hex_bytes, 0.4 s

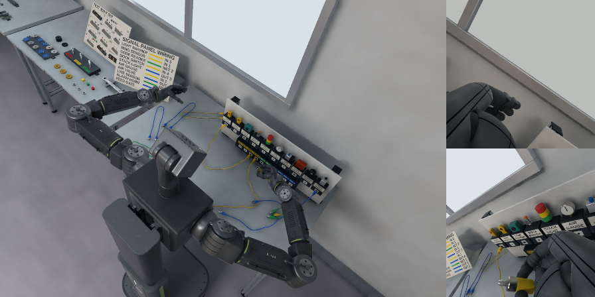R 292 1072 711, -86 27 43, 49 21 85, 2, tips 9 28 90, 16 47 91, 5 38 52, -8 36 47, -18 35 42. L -71 1005 1070, 96 26 -11, -11 0 -99, 81, tips 13 10 103, 18 -89 104, 3 -90 105, -11 -90 102, -24 -88 86. Base. Camera 1390, 10 79 60, 99 -13 0

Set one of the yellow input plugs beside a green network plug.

67B876B4183475081AFFF8008008008008008008008008008008008008008008007FE7FD7FE800800800000800800800800800800800800800800800800800800800800800800
